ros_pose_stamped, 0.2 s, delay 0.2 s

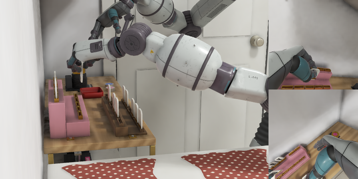R 676 -154 261, 20 73 -65, 70 -57 -43, 119, tips 21 -14 152, 30 130 154, 6 130 155. L 772 121 208, 21 -77 -60, -98 -18 -11, 0, tips 21 -47 153, 30 -67 154, 5 -68 154. Base. Camera 791 1537 482, -13 -96 -25, -99 14 -1
right_pose: {position: {x: 0.6756, y: -0.1537, z: 0.2613}, orientation: {x: -0.854, y: -0.313, z: -0.241, w: 0.340}}
right_gripper: {position: 0.1190}
right_thumb: {thumb_x: 0.0213, thumb_y: -0.0136, thumb_z: 0.1519}
right_index: {index_x: 0.0299, index_y: 0.1296, index_z: 0.1536}
right_middle: {middle_x: 0.0057, middle_y: 0.1303, middle_z: 0.1545}
left_pose: {position: {x: 0.7716, y: 0.1205, z: 0.2079}, orientation: {x: 0.670, y: -0.591, z: 0.375, w: 0.246}}
left_gripper: {position: 0.0003}
left_thumb: {thumb_x: 0.0214, thumb_y: -0.0468, thumb_z: 0.1527}
left_index: {index_x: 0.0300, index_y: -0.0666, index_z: 0.1544}
left_middle: {middle_x: 0.0054, middle_y: -0.0684, middle_z: 0.1540}
base: {forward: 0.0000, left: 0.0000, turn_left: 0.000}

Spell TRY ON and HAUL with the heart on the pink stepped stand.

right_pose: {position: {x: 0.6760, y: -0.1542, z: 0.2612}, orientation: {x: -0.853, y: -0.313, z: -0.241, w: 0.341}}
right_thumb: {thumb_x: 0.0212, thumb_y: -0.0135, thumb_z: 0.1519}
right_index: {index_x: 0.0300, index_y: 0.1295, index_z: 0.1536}
left_pose: {position: {x: 0.8348, y: 0.0506, z: 0.2193}, orientation: {x: 0.661, y: -0.601, z: 0.382, w: 0.238}}
left_gripper: {position: 0.0000}
left_thumb: {thumb_x: 0.0226, thumb_y: -0.0591, thumb_z: 0.1477}
left_index: {index_x: 0.0295, index_y: -0.0581, index_z: 0.1513}
left_middle: {middle_x: 0.0058, middle_y: -0.0639, middle_z: 0.1521}
